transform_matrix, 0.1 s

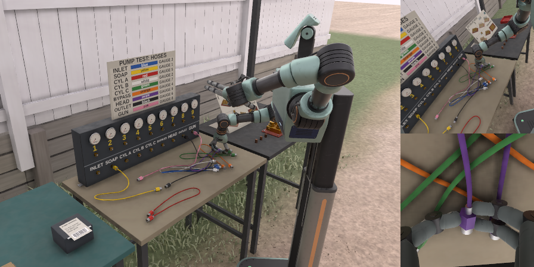R 356 -467 4, 5 -20 -98, 88 -45 14, 11, tips 0 -15 127, 12 13 130, -12 14 131. L 352 99 553, 4 -94 -34, -91 11 -40, 126, tips 0 102 126, 12 -103 129, -12 -103 129. Base. Camera 455 1407 981, 1 -91 -42, -100 -2 3
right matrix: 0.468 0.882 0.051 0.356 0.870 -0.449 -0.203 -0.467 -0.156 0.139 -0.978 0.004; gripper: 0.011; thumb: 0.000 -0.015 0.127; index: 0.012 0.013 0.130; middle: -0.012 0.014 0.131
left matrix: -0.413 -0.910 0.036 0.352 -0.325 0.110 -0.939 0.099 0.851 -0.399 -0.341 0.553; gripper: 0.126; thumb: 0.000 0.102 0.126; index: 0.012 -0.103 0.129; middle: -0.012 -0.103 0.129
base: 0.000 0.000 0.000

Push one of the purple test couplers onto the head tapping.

right matrix: 0.469 0.882 0.051 0.357 0.870 -0.450 -0.203 -0.467 -0.156 0.139 -0.978 0.015; gripper: 0.000; thumb: 0.000 -0.002 0.120; index: 0.012 0.001 0.124; middle: -0.012 0.001 0.124
left matrix: -0.413 -0.910 0.036 0.352 -0.325 0.110 -0.939 0.099 0.850 -0.400 -0.342 0.553; thumb: 0.000 0.102 0.125; index: 0.012 -0.103 0.128; middle: -0.012 -0.103 0.128
